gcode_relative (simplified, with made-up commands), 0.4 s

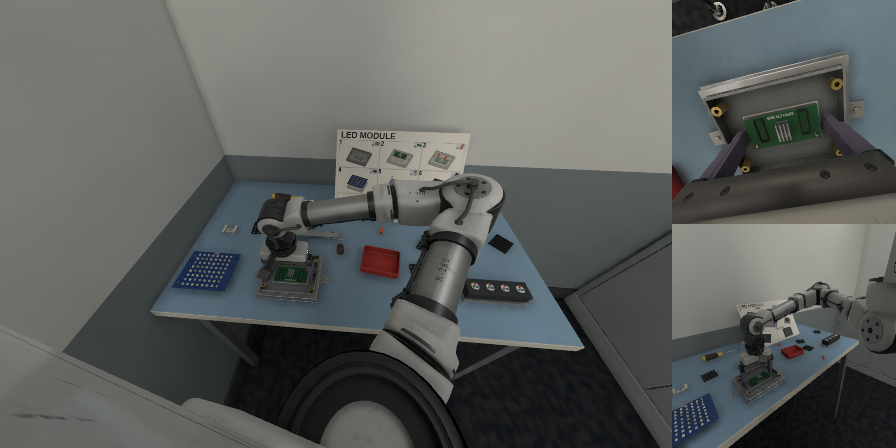R 535 245 22, 3 0 -100, -22 98 0, 102. Base. Camera 247 24 579, 66 20 -72, 29 -96 0

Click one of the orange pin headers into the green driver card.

G91 G1 X0.9 Y-1.7 Z22.4
